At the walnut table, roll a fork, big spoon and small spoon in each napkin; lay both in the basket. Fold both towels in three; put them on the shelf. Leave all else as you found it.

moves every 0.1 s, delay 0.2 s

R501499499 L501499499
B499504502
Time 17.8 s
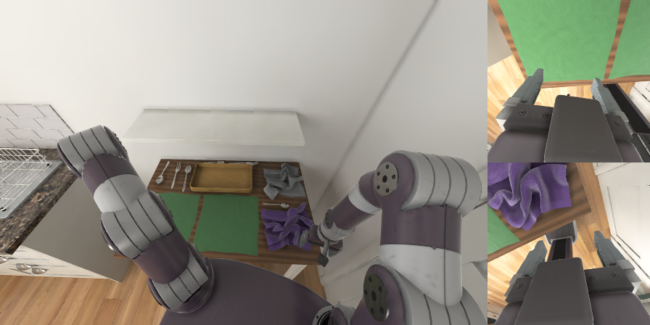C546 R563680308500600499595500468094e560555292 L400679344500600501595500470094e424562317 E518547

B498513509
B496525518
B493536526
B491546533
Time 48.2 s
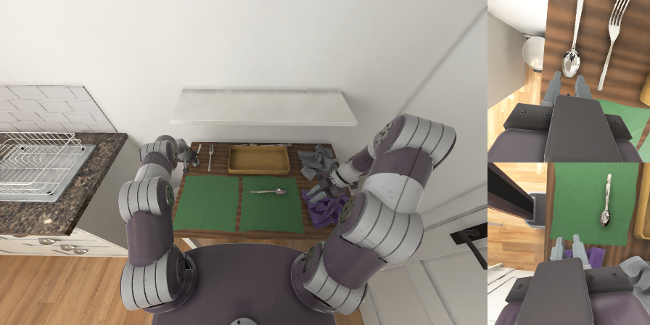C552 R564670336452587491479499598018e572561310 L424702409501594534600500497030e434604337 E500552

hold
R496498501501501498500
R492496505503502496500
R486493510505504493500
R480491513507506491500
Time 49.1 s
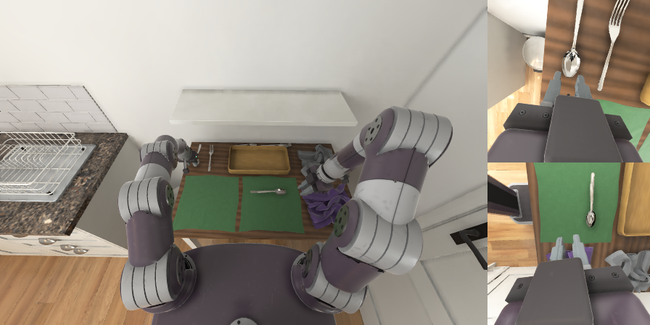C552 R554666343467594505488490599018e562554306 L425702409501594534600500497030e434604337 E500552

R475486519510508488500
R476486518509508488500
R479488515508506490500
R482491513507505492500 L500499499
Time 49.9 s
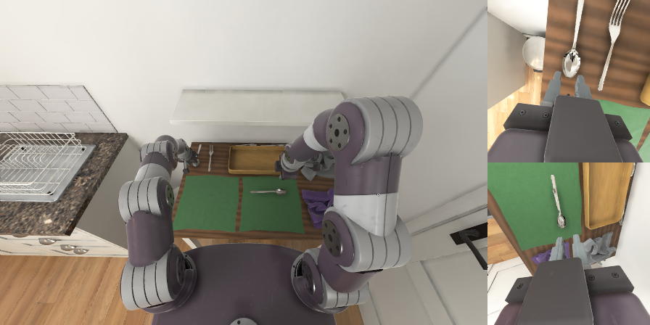C552 R535657358502595531499469595018e540545300 L425703409501594534600500497030e434604337 E500552

R489492509506504494500
R495496505504503497500
R499498501
hold
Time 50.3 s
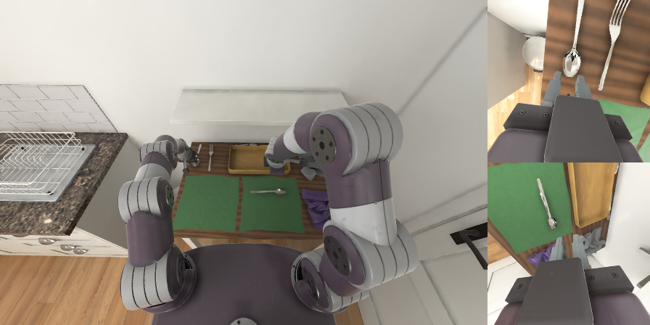C552 R529653363515591539502460592018e534547298 L425702409501594534600500497030e435603337 E500552

hold
R501499499
hold
hold
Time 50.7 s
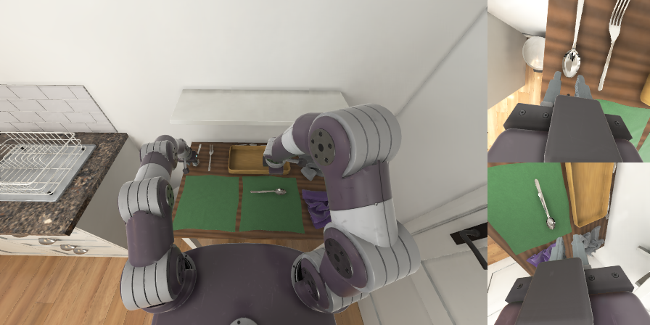C552 R529653363515590540502459591018e533547297 L425702409501594534600500497030e434604337 E500552

R501501499
R501503499e500503502 L501498499e500499501
R500506499e500506502 Le500500501
R500509498e500510501 Le501502499
R501511498e501513500 L500498499e501503498
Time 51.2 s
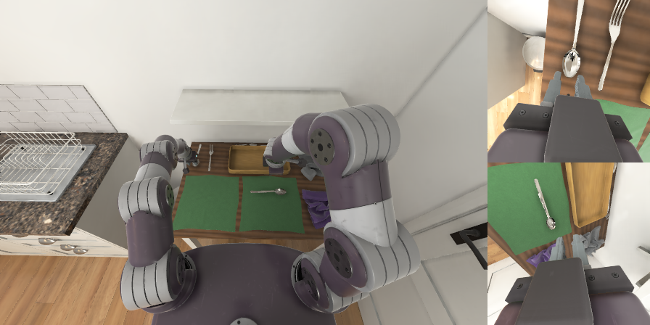C552 R529654363515591540502459591018e533547298 L425702409501594534600500497030e434603337 E500552

R501512499e501514500 Le501504498
R500514499e500516501 Le501504498
R500517499e500517502 Le501504498
R501518499e499517503 Le501505498
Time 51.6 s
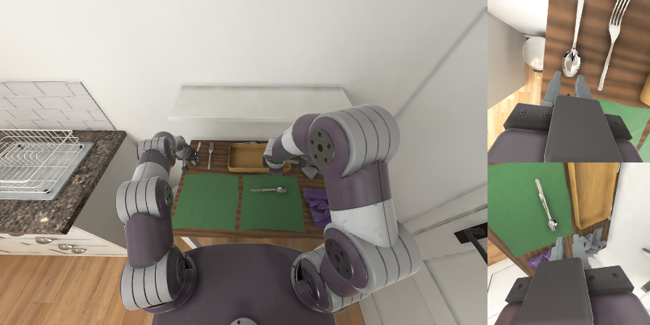C552 R529654363515591540502460591018e533547298 L425697409501594534600500497030e434599337 E500552

R501518499e499517504 Le501505498
R501516499e500516503 Le501505498
R500515499e500515501 Le501505498
R500514499e500515501 Le501506497
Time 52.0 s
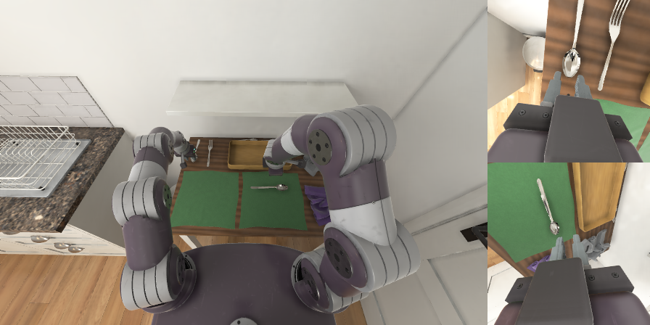C552 R529655363515591540502460591018e533548298 L425690409501594534600500497030e435594335 E500552

R501513499e500514500 Le501506497
R501513498e501515500 Le501506498
R500514499e501516500 Le501506498
R500515499e500516501 Le502507497
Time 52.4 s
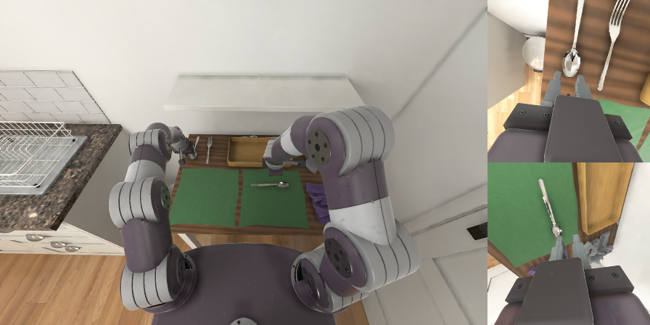C552 R529656363515591540502460591018e533549298 L425683409501594534600500497030e435589334 E500552

R501514499e500515501 Le502507497
R501513499e501514501 L500499500e501507498
R500513499e500514501 Le501507498
R500513499e500514501 Le501507497
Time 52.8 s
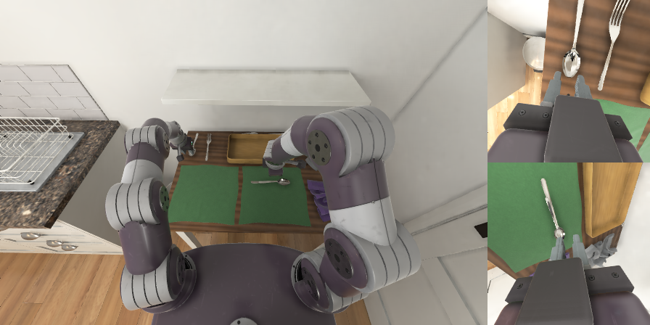C552 R529655363515591540502460591018e533548298 L425677409501594535600500497030e435585332 E500552

R501513499e500514501 Le502507497
R501513499e501514501 Le502507498
R500512499e501514500 Le501507498
R500509499e501512499 Le501507498
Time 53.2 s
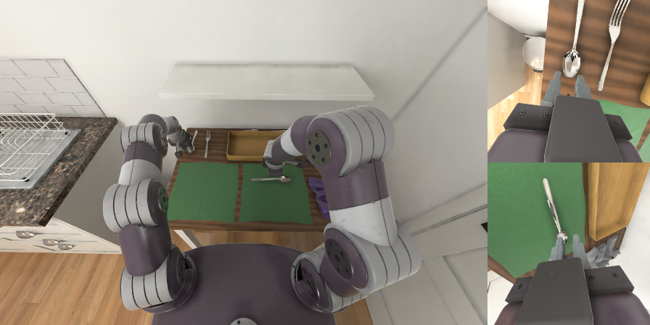C552 R529655363515591540502459591018e533549299 L425671409501594534600500497030e436582331 E500552

R501507498e501510498 Le501507498
R501505498e501507499 Le501505499
Re500503501
L501500499
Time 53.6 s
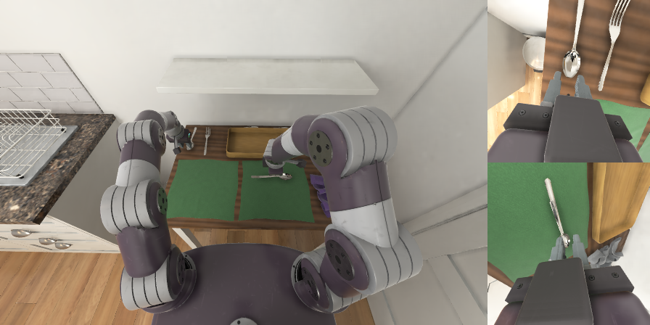C552 R529654363515590540502459591018e533548298 L425666409501594534600500497030e436578330 E500552

hold
Re500501501 Le501502501
hold
L500499499
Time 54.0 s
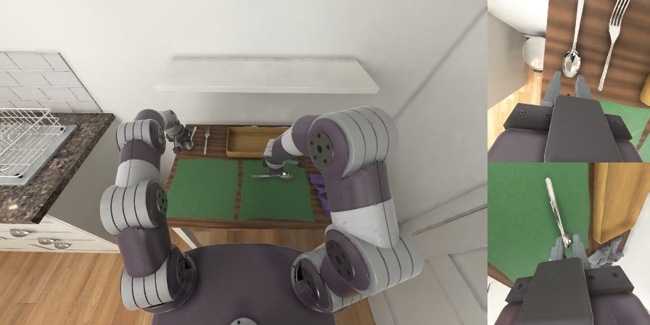C552 R529654363515591540502459591018e533548298 L425665409501594534600500497030e436578330 E500552

hold
L499499498 B501499500
L498499496 B503498500
L497499495 B504496500
L496499495 B505495500
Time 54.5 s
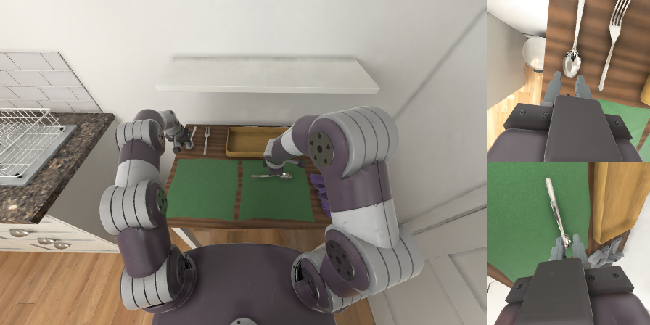C552 R529654363515590540502459591018e533548298 L424665409501594534600500497030e436578330 E500552

L495499493 B506495500
L494499492 B507494499
L493499491 B507493499
L493499490 B508492499
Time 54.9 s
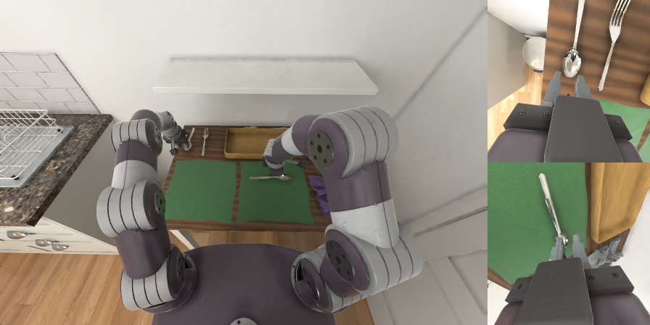C552 R529654363515591540502459591018e533548297 L422665407501594535600500497030e434577328 E500552

L492498489 B509492500
L491499489 B510491500
L491499489 B511491499
L490499487 B512490499
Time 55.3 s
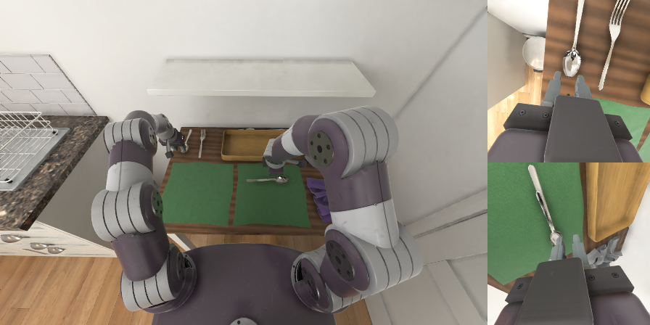C552 R529654363515591540502459591018e533548297 L418665403501594535600500497030e432575326 E500552

L490499487 B512489499
L490500487 B512489499
R501499499 L489498487 B512489499
L489499486500499500500 B512489500
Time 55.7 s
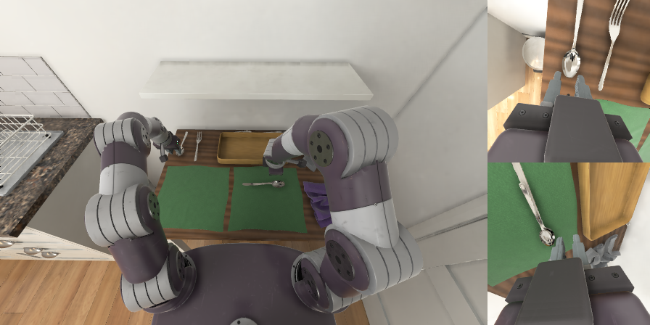C552 R529654363515591540502460591018e533548297 L414665398501594534600500497030e430573322 E500552

L489499486 B512489500
L489499487 B512489499
L489499487 B512490499
L490499487 B512490499
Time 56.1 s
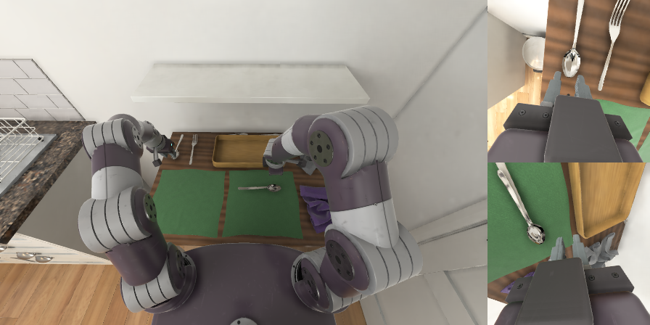C552 R529654363515591540502460591018e533548297 L408665392501594535600500498030e428571319 E500552

L490499487 B511490499
L491499488 B511490500
L492499489 B510491500
L492499489 B509492499
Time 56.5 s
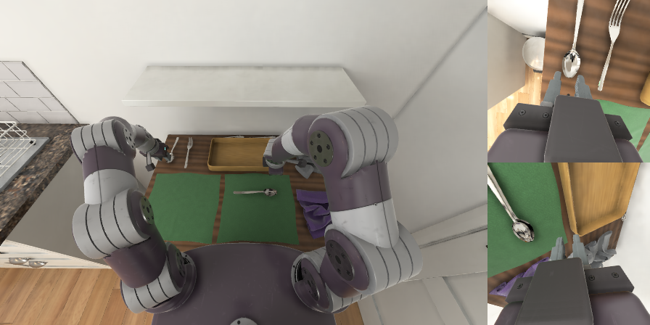C552 R529654363515591540502460591018e533548297 L404665387501594535600500498030e425569316 E500552

L492499490 B509492499
L493499491 B508493500
L494499492 B507494500
L495498493 B506495499
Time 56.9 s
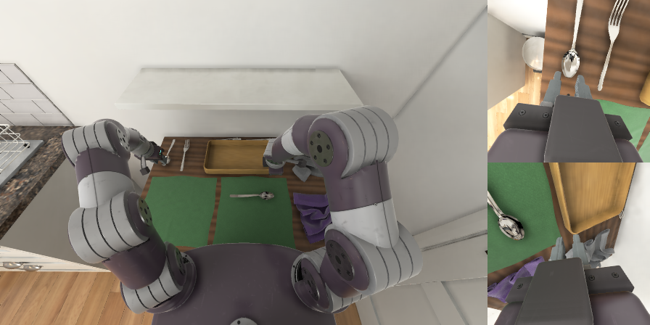C552 R529654363515591540502459591018e533548297 L400665383501594535600500498030e424568314 E500552

L496498494 B505495500
L497499495 B504496500
hold
L500499498 B501499500
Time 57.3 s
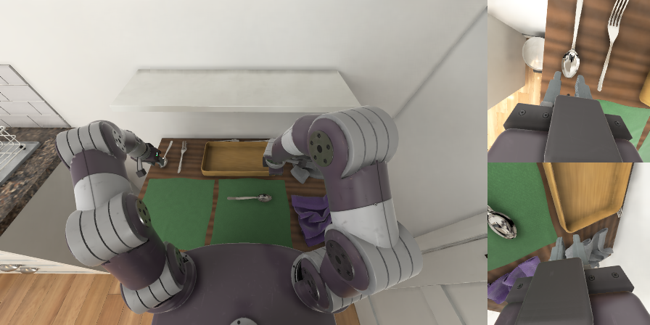C552 R529654363515591540502460591018e533548297 L398665380501594535600500498030e423567313 E500552

hold
L500499498
hold
hold
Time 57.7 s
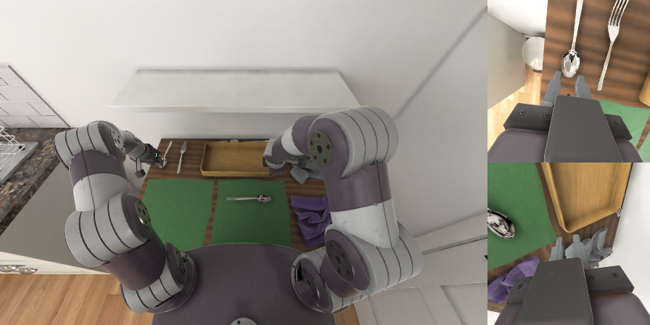C552 R529654363515591540502459591018e533548298 L397665380501594535600500498030e423567313 E500552

L501499503501500500500
L501500507502500500500
L501500513504499500500
L501500518505499500500
L501501521506500500500
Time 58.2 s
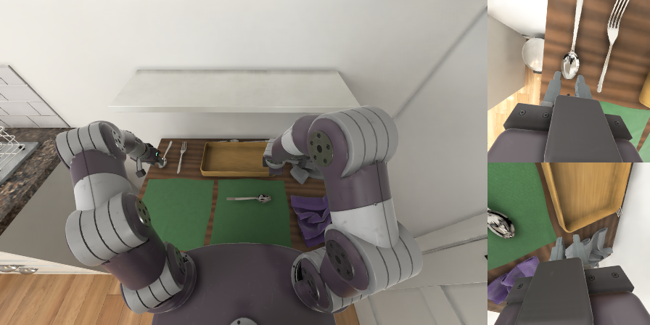C552 R529654363515591540502459591018e533548298 L397665381501593536600500498030e423568313 E500552

L501503524506500500500
L500505524505499500500
L500506523504499501500
L501506520503500501500
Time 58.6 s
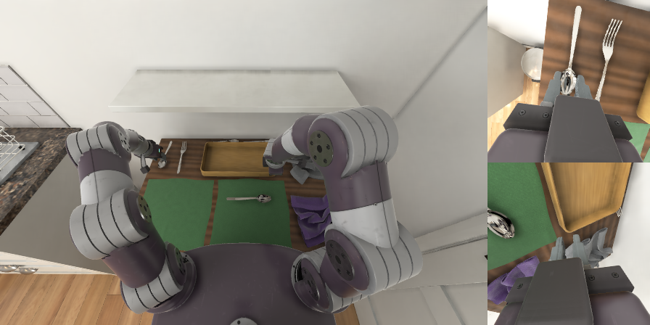C552 R529654363515590540502459591018e533548298 L397666391501590543600500498030e422572317 E500552

L501506517502500500500
L501505512
L501503508
L501501503
